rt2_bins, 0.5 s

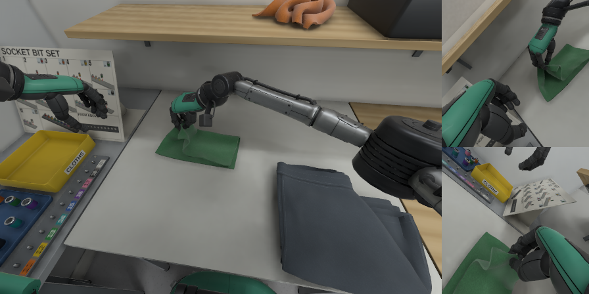R 536 192 899, 15 19 -97, 11 97 21, 0, tips 15 46 122, 23 58 126, 4 57 126, -13 50 122, -28 52 109. L 418 366 1009, 7 -2 -100, -94 34 -8, 33, tips 15 -23 125, 21 -71 125, 4 -71 125, -12 -72 122, -27 -74 109. Base. Head 8 42. Camera 139 12 1285, 64 10 -76, 14 -99 -2

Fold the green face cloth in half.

0 129 158 109 115 123 119 255 128 128 128 128 128 128 128 127 128 128 128 128 128 128 128 128 128 128 128 128 128 166 128 128 128 128 128 128 128 128 128 128 128 128 128 128 128 128 128 128 128 128
